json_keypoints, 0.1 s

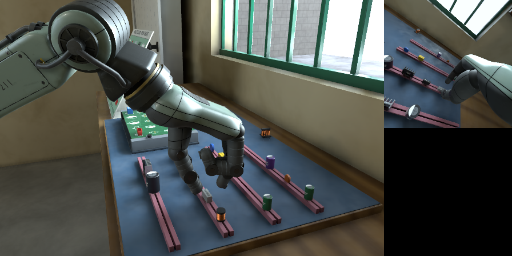R 647 -157 61, 8 1 -100, 100 0 8, 10, tips 19 36 149, 21 77 150, 8 52 89, -13 48 80. Base. Camera 551 -527 291, 18 92 -35, 98 -19 -2
{"arm": {"points": [637.9, -157.8, 180.9, 632.6, -156.5, 60.1, 662.3, -156.6, 62.5], "thumb": [19.3, 35.5, 148.6], "index": [21.0, 76.7, 150.3], "middle": [8.2, 52.1, 89.1], "ring": [-13.4, 48.4, 79.5]}, "base": [0.0, 0.0, 0.000]}

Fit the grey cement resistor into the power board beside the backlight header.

{"arm": {"points": [636.9, -157.8, 177.8, 631.6, -156.5, 57.0, 661.4, -156.6, 59.4], "thumb": [19.5, 35.5, 148.6], "index": [20.9, 76.9, 150.3], "middle": [8.2, 52.0, 88.6], "ring": [-13.4, 48.3, 79.4]}, "base": [0.1, 0.0, 0.000]}
